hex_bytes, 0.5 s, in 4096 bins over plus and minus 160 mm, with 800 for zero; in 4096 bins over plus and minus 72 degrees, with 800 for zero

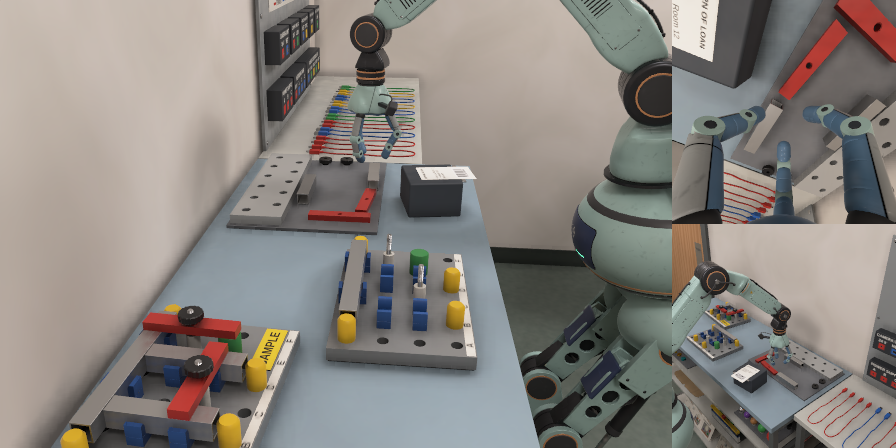R 72 418 1313, 0 100 -1, -100 1 8, 49, tips 0 -33 147, 28 17 147, -28 16 146. Base. Camera 1370, 0 41 91, 100 0 0

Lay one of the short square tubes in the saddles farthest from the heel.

4DC7DC9D07F380680DA75800800800800800800800800800800800800
